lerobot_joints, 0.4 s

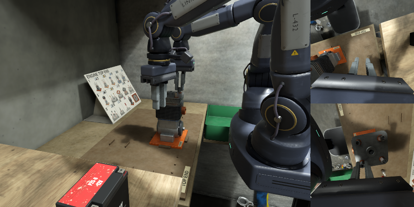R joints -81 60 -91 105 42 76 76, 395 -84 1040, 0 1 -100, 100 -9 0, 13. L joints -36 15 -28 105 -15 65 -6, 406 189 1051, 0 0 -100, 37 93 0, 21. Torso joints 528. Base. Camera 242 742 1242, 29 -91 -31, -95 -30 -1
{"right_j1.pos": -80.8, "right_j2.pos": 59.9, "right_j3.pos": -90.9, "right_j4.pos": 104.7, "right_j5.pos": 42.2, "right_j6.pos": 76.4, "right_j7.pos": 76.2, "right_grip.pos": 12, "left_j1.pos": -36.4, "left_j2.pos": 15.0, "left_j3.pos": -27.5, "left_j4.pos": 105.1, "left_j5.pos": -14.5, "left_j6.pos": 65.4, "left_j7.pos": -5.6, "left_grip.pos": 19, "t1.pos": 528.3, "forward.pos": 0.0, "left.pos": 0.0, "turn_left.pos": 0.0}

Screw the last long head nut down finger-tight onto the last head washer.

{"right_j1.pos": -80.3, "right_j2.pos": 69.0, "right_j3.pos": -98.0, "right_j4.pos": 105.0, "right_j5.pos": 50.3, "right_j6.pos": 82.8, "right_j7.pos": 112.3, "right_grip.pos": 26, "left_j1.pos": -36.3, "left_j2.pos": 15.0, "left_j3.pos": -27.6, "left_j4.pos": 105.2, "left_j5.pos": -14.5, "left_j6.pos": 65.3, "left_j7.pos": -5.6, "left_grip.pos": 19, "t1.pos": 528.8, "forward.pos": 0.0, "left.pos": -0.1, "turn_left.pos": 0.0}
